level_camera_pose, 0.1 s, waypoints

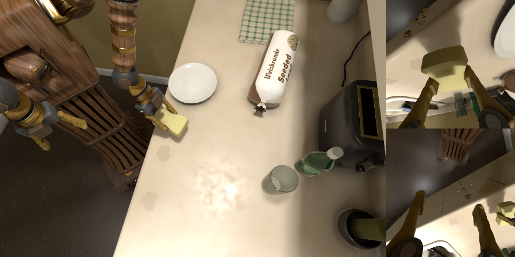R -409 525 219, 0 100 0, 85 0 53, 100. L -140 649 317, 41 88 -23, 48 0 88, 49. Camera 730, -7 92 39, 100 8 0
R398631305500600500585500553100 L465662329541588477548500588049

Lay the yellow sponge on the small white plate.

L467661336541588478547500588047
